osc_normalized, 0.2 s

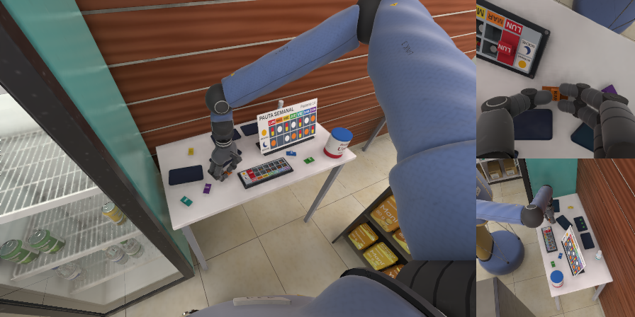R 648 -79 26, 0 0 -100, -51 86 0, 9, tips 0 -17 158, 15 15 160, -15 14 160. Base. Camera 134 -21 686, 66 -14 -74, -21 -98 0

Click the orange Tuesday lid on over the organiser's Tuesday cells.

[0.004, -0.023, 0.023, -0.001, -0.012, -0.080, 1.00, 0.000, 0.000, 0.000, 0.000, 0.000, 0.000, 0.000, 0.000, 0.000, 0.000, 0.000, 0.000]
